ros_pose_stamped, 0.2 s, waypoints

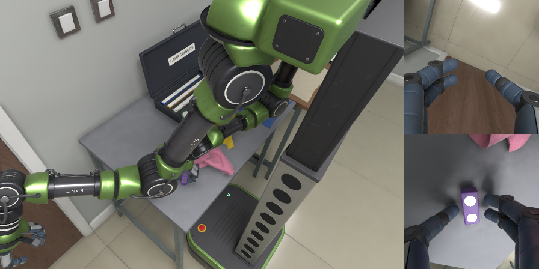R 228 197 823, -9 -6 -99, -84 -53 11, 33, tips 0 -26 145, 12 25 146, -12 25 146. L 353 709 967, 0 0 -100, -34 94 0, 37, tips 0 28 146, 12 -26 147, -12 -26 147. Base. Camera -123 614 1761, 36 -52 -77, -78 -62 5
right_pose: {position: {x: 0.2281, y: 0.1968, z: 0.8233}, orientation: {x: 0.876, y: -0.480, z: -0.027, w: 0.047}}
right_gripper: {position: 0.0334}
right_thumb: {thumb_x: 0.0000, thumb_y: -0.0259, thumb_z: 0.1454}
right_index: {index_x: 0.0115, index_y: 0.0247, index_z: 0.1464}
right_middle: {middle_x: -0.0115, middle_y: 0.0247, middle_z: 0.1463}
left_pose: {position: {x: 0.3534, y: 0.7090, z: 0.9675}, orientation: {x: -0.170, y: 0.985, z: 0.000, w: 0.001}}
left_gripper: {position: 0.0368}
left_thumb: {thumb_x: 0.0000, thumb_y: 0.0275, thumb_z: 0.1456}
left_index: {index_x: 0.0115, index_y: -0.0264, index_z: 0.1466}
left_middle: {middle_x: -0.0115, middle_y: -0.0264, middle_z: 0.1467}
base: {forward: 0.0000, left: 0.0000, turn_left: 0.000}

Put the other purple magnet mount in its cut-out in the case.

right_pose: {position: {x: 0.2285, y: 0.1965, z: 0.8211}, orientation: {x: 0.876, y: -0.479, z: -0.028, w: 0.046}}
right_gripper: {position: 0.0336}
right_thumb: {thumb_x: 0.0000, thumb_y: -0.0259, thumb_z: 0.1453}
right_index: {index_x: 0.0115, index_y: 0.0248, index_z: 0.1463}
right_middle: {middle_x: -0.0115, middle_y: 0.0248, middle_z: 0.1463}
left_pose: {position: {x: 0.3533, y: 0.7089, z: 0.9676}, orientation: {x: -0.170, y: 0.985, z: 0.000, w: 0.001}}
left_gripper: {position: 0.0369}
left_thumb: {thumb_x: 0.0000, thumb_y: 0.0280, thumb_z: 0.1459}
left_index: {index_x: 0.0115, index_y: -0.0259, index_z: 0.1465}
left_middle: {middle_x: -0.0115, middle_y: -0.0258, middle_z: 0.1466}
base: {forward: -0.0002, left: -0.0001, turn_left: 0.000}
